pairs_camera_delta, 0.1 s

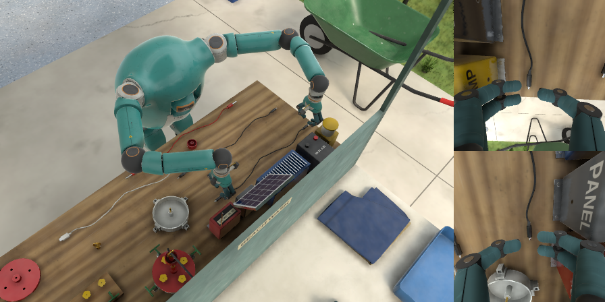R -25 156 1578, -3 56 83, 69 62 -39, 23, tips 0 -21 129, 12 19 131, -12 19 131. L 361 -139 1805, -5 56 83, -69 -62 38, 22, tips 0 20 130, 12 -19 130, -12 -19 130. Base. Camera 1459, 5 -56 -83

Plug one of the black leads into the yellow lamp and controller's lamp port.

R: position x=-1 y=+2 z=+4 grip=+1 thumb thumb_x=+0 thumb_y=+1 thumb_z=+0 index index_x=+0 index_y=+0 index_z=+0 middle middle_x=+0 middle_y=+0 middle_z=+0 | L: position x=+0 y=+2 z=+4 rotation rx=-0.1 ry=+0.0 rz=+0.0 grip=+1 thumb thumb_x=+0 thumb_y=+0 thumb_z=+0 index index_x=+0 index_y=+0 index_z=+0 middle middle_x=+0 middle_y=+0 middle_z=+0 | base forward=+0 left=+0 turn_left=+0.0
